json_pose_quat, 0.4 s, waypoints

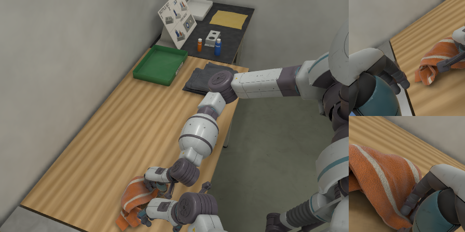R 644 28 23, 7 -2 -100, 92 -38 8, 22, tips 21 34 154, 30 78 154, 5 75 154. L 546 241 187, 0 -1 -100, -99 14 0, 71, tips 22 -13 153, 30 -104 155, 6 -104 154. Base. Camera 398 674 1136, 17 -69 -70, -97 -24 0
{"right": {"position": [0.644, 0.028, 0.023], "rotation": [0.030, 0.829, 0.558, 0.025], "gripper": 0.022, "thumb": [0.021, 0.034, 0.154], "index": [0.030, 0.078, 0.154], "middle": [0.005, 0.075, 0.154]}, "left": {"position": [0.546, 0.241, 0.187], "rotation": [0.000, 0.658, -0.753, 0.003], "gripper": 0.071, "thumb": [0.022, -0.013, 0.153], "index": [0.030, -0.104, 0.155], "middle": [0.006, -0.104, 0.154]}, "base": [0.000, 0.000, 0.000]}

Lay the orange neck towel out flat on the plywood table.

{"right": {"position": [0.646, 0.026, 0.020], "rotation": [0.034, 0.829, 0.557, 0.026], "gripper": 0.005, "thumb": [0.021, 0.044, 0.153], "index": [0.030, 0.071, 0.154], "middle": [0.005, 0.067, 0.155]}, "left": {"position": [0.547, 0.241, 0.187], "thumb": [0.022, -0.012, 0.154]}}
